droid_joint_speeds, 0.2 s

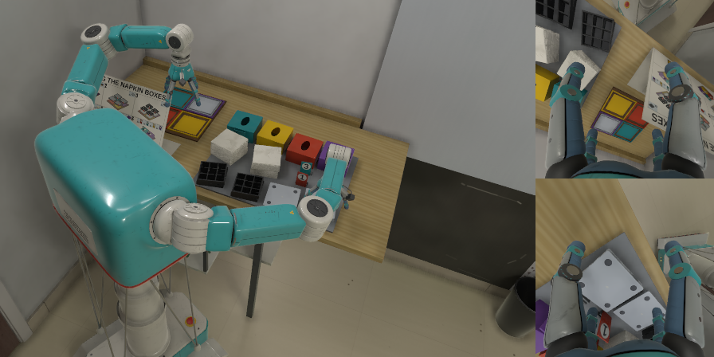R joints 70 45 -62 62 -100 89 81, 581 -303 921, -1 -1 -100, -62 79 0, 126, tips 0 -73 123, 73 0 123, 0 73 123, -72 0 124. L joints 85 68 -57 110 -74 103 -106, 412 260 1124, -1 0 -100, -98 -19 1, 126, tips 0 73 123, 73 0 123, 0 -72 124, -72 0 123. Torso joints 467. Base. Camera -348 -811 2023, 55 46 -70, 71 -70 9

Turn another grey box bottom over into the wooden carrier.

[0.00, -0.01, 0.00, 0.00, 0.00, 0.00, 0.01, 0.00, 0.000, 0.000, 0.000, 0.000, 0.000, 0.000, 0.000, 0.000, 0.000, 0.000, 0.000, 0.000, -0.01, 0.01, 0.00, 0.00, 0.00, 0.00, -0.01, 0.00, 0.000, 0.000, 0.000, 0.000, 0.000, 0.000, 0.000, 0.000, 0.000, 0.000, 0.000, 0.000, 0.000, 0.079, -0.017, 0.38]
